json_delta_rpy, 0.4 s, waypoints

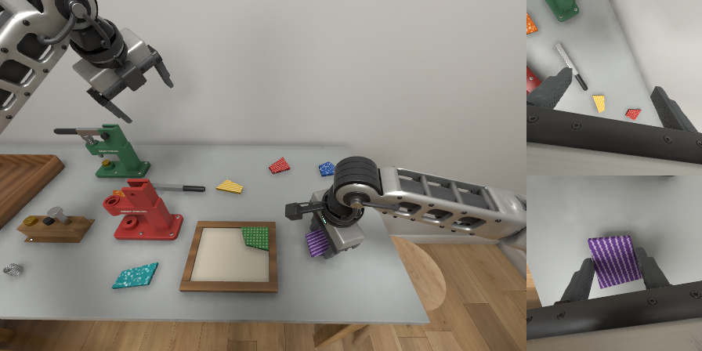R 353 -114 55, 8 3 -100, 93 35 8, 58. L 540 287 289, 51 7 -86, 70 -61 37, 110. Base. Head 3 45. Camera 121 5 483, 71 4 -70, 6 -100 0

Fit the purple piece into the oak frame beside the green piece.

{"right": {"position": {"x": -12.6, "y": 39.8, "z": 4.8}, "rotation": {"roll": 6.8, "pitch": -0.5, "yaw": -33.5}, "grip": 0.44}, "base": {"forward": -0.1, "left": 0.0, "turn_left": 0.0}}
